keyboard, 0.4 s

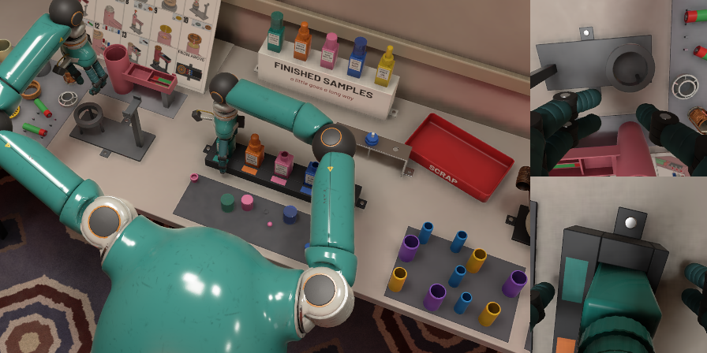R -73 1488 1063, -1 100 -1, 13 1 99, 107, tips 0 -63 146, 12 61 146, -12 61 147. L -411 1337 1146, 0 100 0, -86 0 50, 28, tips 0 23 146, 12 -22 147, -12 -22 146. Base. Camera 1520, 1 84 55, 100 -2 0

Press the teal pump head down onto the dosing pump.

R> f9
